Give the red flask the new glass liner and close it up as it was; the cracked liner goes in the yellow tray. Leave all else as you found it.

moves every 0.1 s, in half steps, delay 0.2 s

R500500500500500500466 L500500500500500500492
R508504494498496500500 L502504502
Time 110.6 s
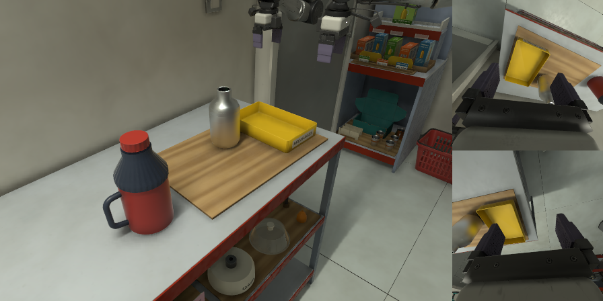C533 R537578554500600499573500568094e587558614 L574568475499600501445500417094e656521465

R518508482496492502500 L508510506502500498500
R535516465490482504500 L518518514502498496500
R553522449486472506500 L526526518502498496500
R569526439484466508500 L532534519502496496500
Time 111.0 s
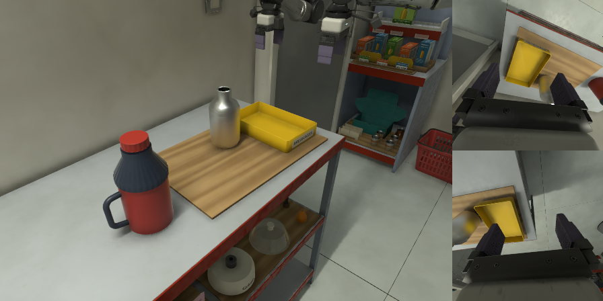C533 R541580550498600496568504573086e589558614 L576570477500600502445501417088e657523466

R577528433482460512500e518490516 L536536519502496496500
R577528431484456516500e508492516 L540534517500496498500
R579526433486454518500e500496510 L542532513498494498500
R583522433486452522500e496500504 L544528507496494500500
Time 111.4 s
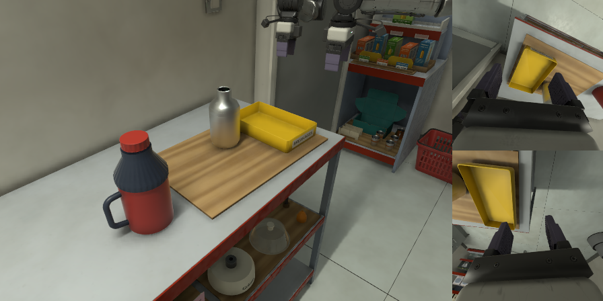C533 R559587534492598482539520590060e593556617 L585578481502600502448503415086e663527467

R581520437488448526500 L546526503494494504500
R583518439492444532500 L550524499492492508500
R583516439497442536500 L554522493490490510500
R583512443501442540500e483514466 L556518485488490514500
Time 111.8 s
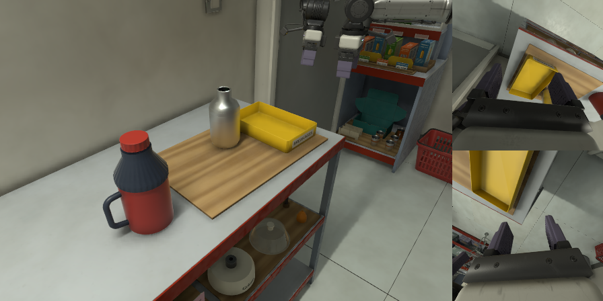C533 R575591522482594471502530595060e592557616 L594583482500600498452498412086e674530468

R581508449505442542500e483514456 L556514479486490516500
R577504457511444544500e489514452 L556508475484490518500
R571500463515446544500 L554504473484490520500
R558498471513456538500 L546500475486490518500
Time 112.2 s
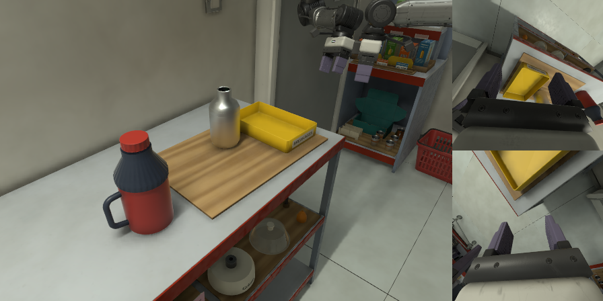C533 R594592510466586463449516584060e590560607 L607586477487598486461482410086e691530469

R538496481510470526500 L530498482490494514500
R518498492506484514500 L514498490
L504500496498498502500
hold
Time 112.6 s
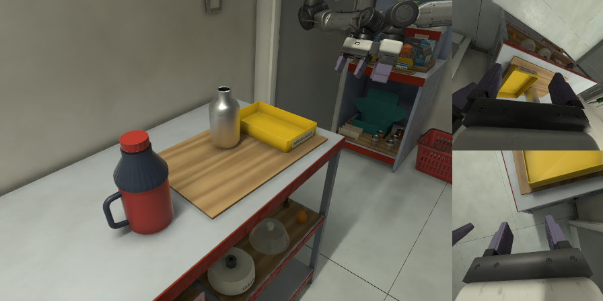C533 R601592506459582461432500573060e590561600 L613586474479596480466473410086e702529470

hold
R500500500500500500500
hold
hold
R500494500 L500494500
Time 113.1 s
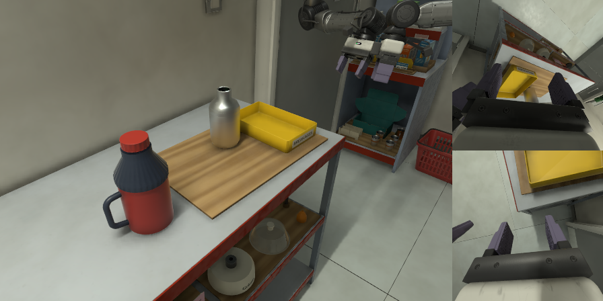C533 R602592506459582461432500573060e590561600 L613586474479596479467473410086e702529470

R500482500e498482498 L500482500e502482502
R500466500e498464498 L502466498e502464502
R500454498e500456498 L500452498e502454500
R500448500e502458498 L500448500e502454498
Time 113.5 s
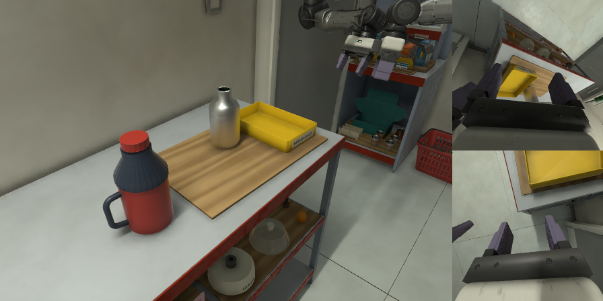C533 R602588506459582461432500573060e590557600 L613582474479596479467473410086e702525470

R500452500e502458500 L500452502e502456498
R500458500e502458500 L500458500e502458500
R500462500e500458500 L500462500e500460500
R500468500e498458500 L500468500e500462502
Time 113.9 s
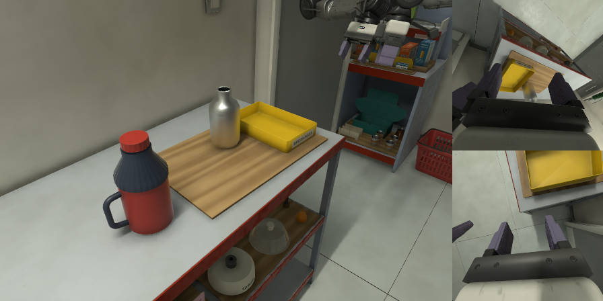C533 R602577506459582461432500573060e590548600 L613571474479596479467473410086e703516470

R500484500e496472500 L500484500e500476504
hold
hold
hold
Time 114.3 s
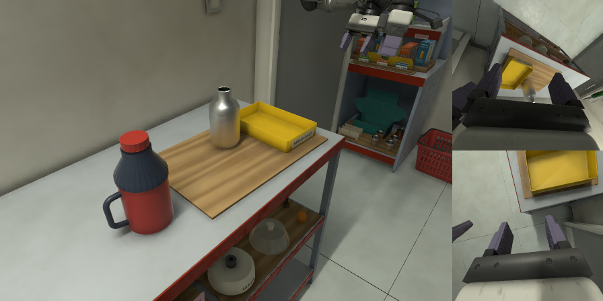C533 R602573506459582461432500573060e590542600 L613567474479596479467473410086e702510471

hold
hold
B502499498
B507497494
B514495490
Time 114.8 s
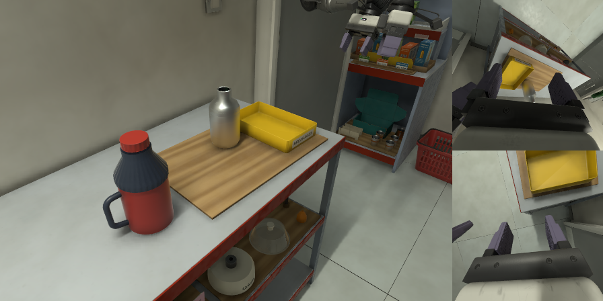C533 R602573506459582461432500573060e589542600 L613567473479596479467473410086e702511470

B521494485
B527492480
B533489476
B539488472
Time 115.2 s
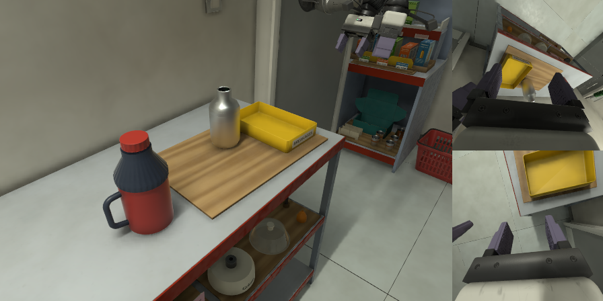C533 R593573501457582463435500576060e585542595 L603567468478596480463473411086e692511461

B545488468
B551488464
B556488461
B560488458
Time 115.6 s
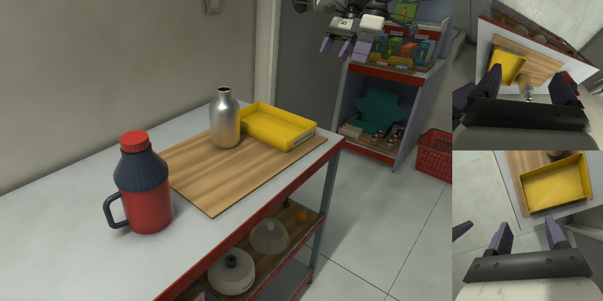C533 R574573490454582467442500582060e575542584 L580567456477596482455473415086e668511441

B563489456
B567491455
B570494453
B572496452
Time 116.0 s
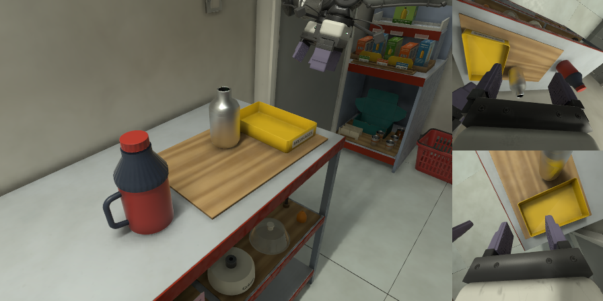C533 R550573477450582473452500588060e560542568 L553567443475596485445473421086e634511414

B573498451
B572501452
B571503452
B570506453
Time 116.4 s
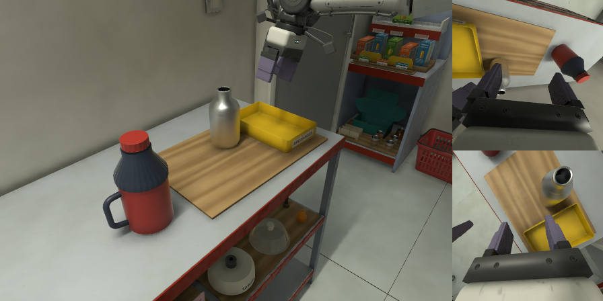C533 R521573461447582480465500594060e545542549 L519567426473596489434473430086e596511386

B567509455
B563510457
B559511459
B554512461
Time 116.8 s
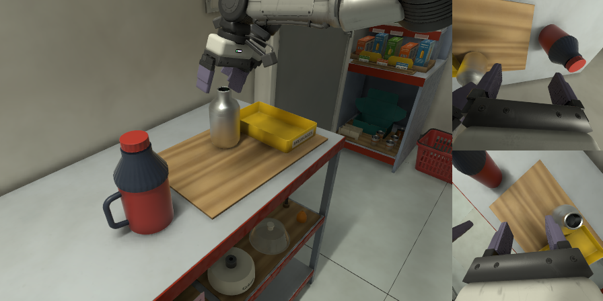C533 R492573445444582489480500598060e531542531 L484567411471596493424473441086e559511362

L502500500 B549513465
B544513468
B538512472
R500500502 B532511476
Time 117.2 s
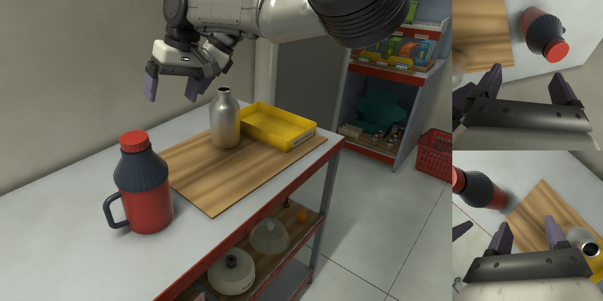C533 R472573435444582495491500600060e521542516 L461567402471596496418473449086e530511345

B526509481
B520507485
B513506490
B506503495
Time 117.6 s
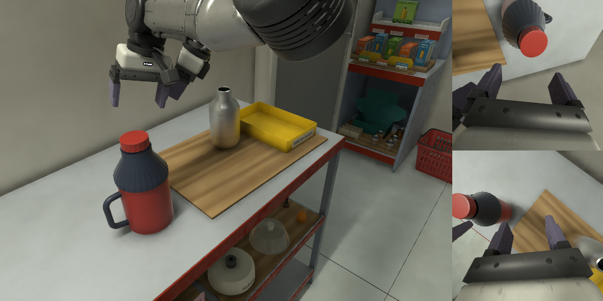C533 R461573430443582498497500600060e515542508 L448567398471596498415473454086e514511337

hold
hold
hold
hold
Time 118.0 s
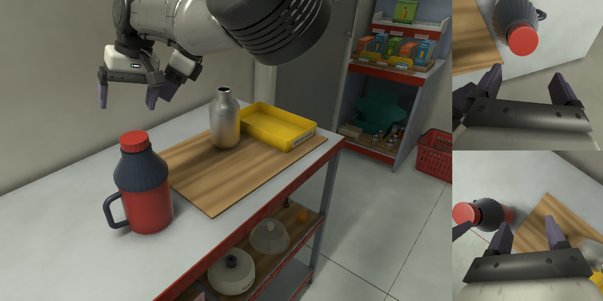C533 R460573430443582499498500600060e514542507 L447567398471596499415473455086e511511335

hold
hold
hold
hold
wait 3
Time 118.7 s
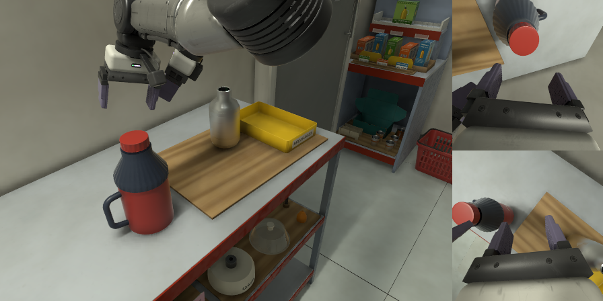C533 R460573429443582499498500600060e514542507 L447567397471596498415473455086e511511335

R502510496500492498485 L502516492502496492500
R504524492502482496500 L506534484504490480500
R508540486502468494500 L508556478504486470500
R512554480502456492500 L510570472503484464500
R514564476502448492500 L508572476504486470500
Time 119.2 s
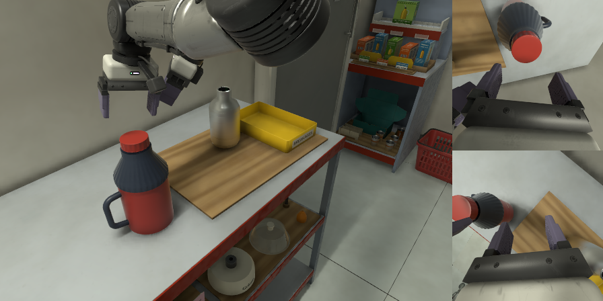C533 R462580427447584490481499598055e511543509 L448576393487599499415488448086e510512337

R514566474500444494500 L506562484502490482500
R516568474498442498500e438506527 L504550492502494490500
R514568476496444500500e434504523 L502542498
R512564476496446502500 L498530500
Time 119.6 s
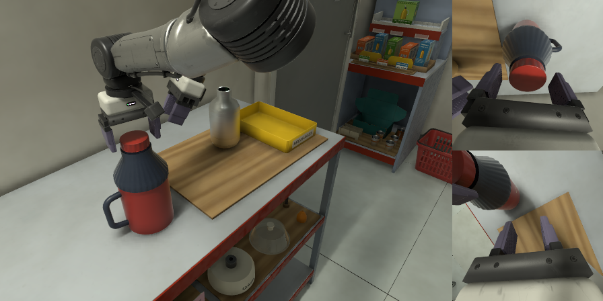C533 R465592422456586473447500585045e501544514 L449588391500600500418500442086e509515341

R514558478494450504500 L500518500
R512544482494462504500 L500510498
R506528490496474504500 L500504500500500500466
R504514494
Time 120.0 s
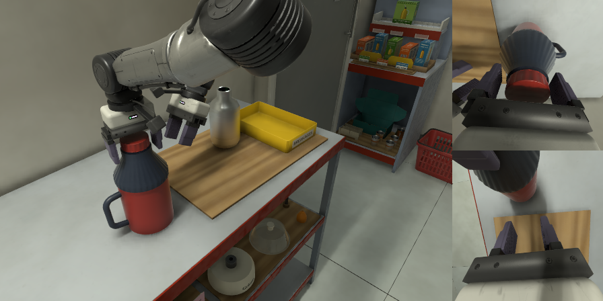C533 R467604417466583456421500562045e490544516 L449593390500600500418500442086e509517343

hold
hold
hold
hold
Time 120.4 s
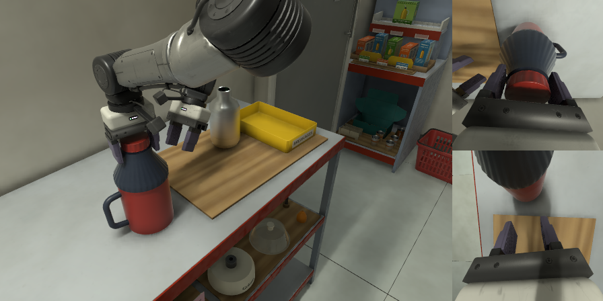C533 R467606417468583454418500557045e489544516 L449593391500600500418500442065e509517343

L500500500500502500500
L500500500500514500500
L500500500500528500500
R500500500500498500500 L500500500500546500500
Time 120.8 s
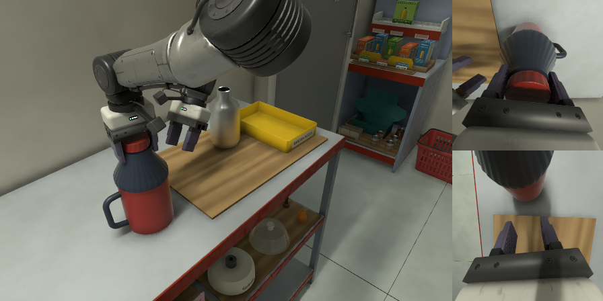C533 R467606417468583454418500557045e489544516 L449593391500600500415500448065e508516343

L500500498500562500500
L500498500500580500500
L500498500500592500500
L498498500500596500500
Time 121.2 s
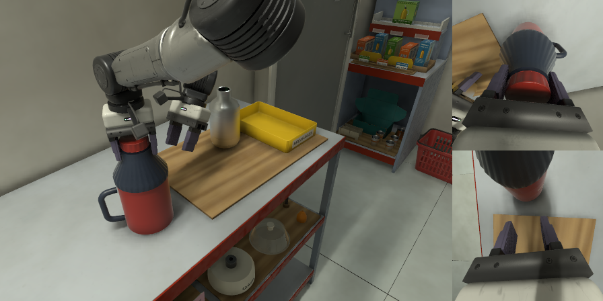C533 R467606417468583454418500557045e488544516 L449593390500600500401500487065e505513341

L498498500500598502500
L500498500500598500500
L500498500500598500500
L498498500500598502500
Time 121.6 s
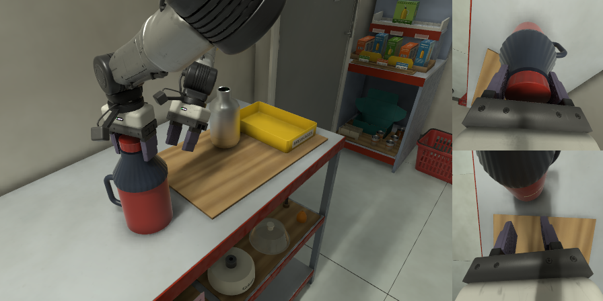C533 R468606417468583454418500557045e488544516 L450593391501600500418500557065e499507339

L500498498498600502500
L498498500500600502500
L498498500500598500500
L498498500500598500500
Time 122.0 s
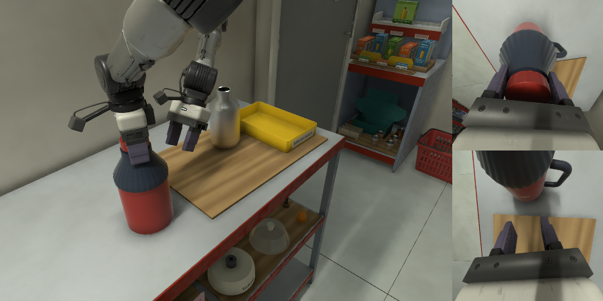C533 R468606417468583454418500557045e488544516 L449593390500600500487500599065e493501338

L500498500500596500500
L500498500500584500500
L500498500502570500500
L500498500500554500500
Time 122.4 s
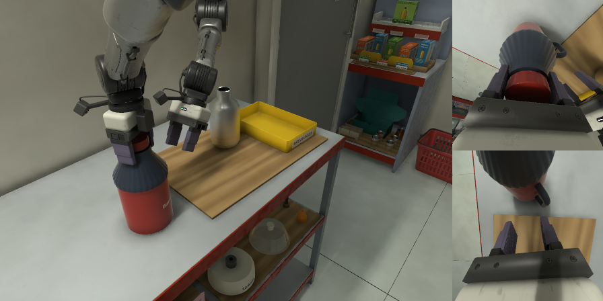C533 R467606417468583454418500557045e488544516 L449593390500600500551500586065e486495339

L500498502500538500500
L500498502502522500500
hold
L500498500500502500500
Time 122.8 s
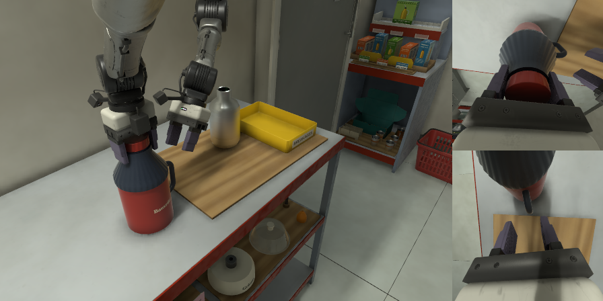C533 R467606417468583454418500557045e488544516 L449593390500600500571500571065e484493340

hold
hold
hold
hold
hold
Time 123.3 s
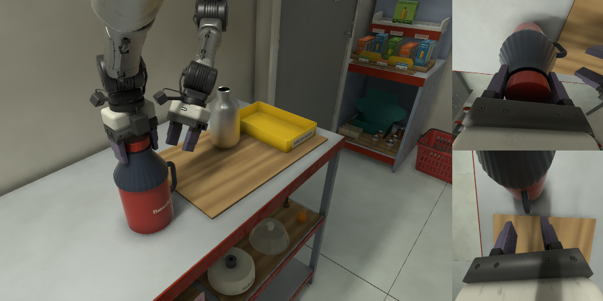C533 R468606417468583454418500557045e488544516 L449593391500600500571500570065e484493340

hold
L498496500
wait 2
R496508494
R492518490
R484532480
R480542474
R480544472500498500500
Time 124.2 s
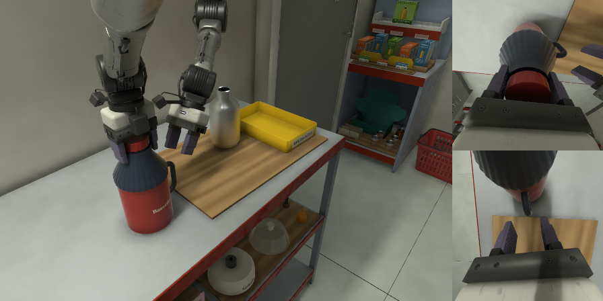C533 R465612414468583454418500557045e488545513 L449593391500600500571500570065e484493340

R482542476
R484536480
R488528482
R492520488
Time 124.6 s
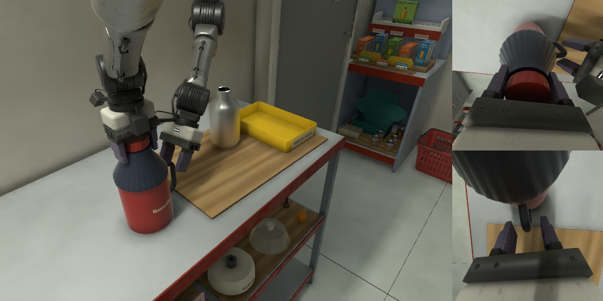C533 R462619409469583453417500556045e485544503 L449593391500600500571500570065e484493340

R494514492
hold
hold
hold
